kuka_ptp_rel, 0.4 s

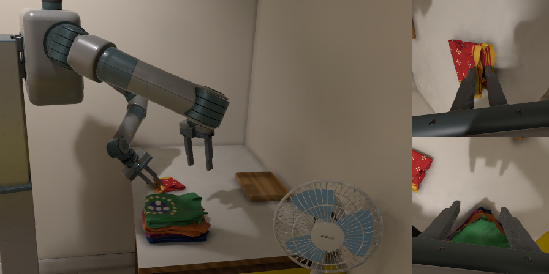R joints 68 45 -91 120 60 -84 52, 519 -214 972, 14 -4 -99, 42 -90 9, 80. L joints 57 3 -130 107 14 -100 50, 430 12 808, 66 12 -74, -73 -13 -67, 20. Torso joints 889. Base. Camera -101 -1444 1539, 44 84 -32, 89 -44 5

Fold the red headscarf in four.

L: PTP_REL {A1 -0.80, A2 -0.45, A3 -0.02, A4 0.82, A5 -0.26, A6 -1.64, A7 0.37}
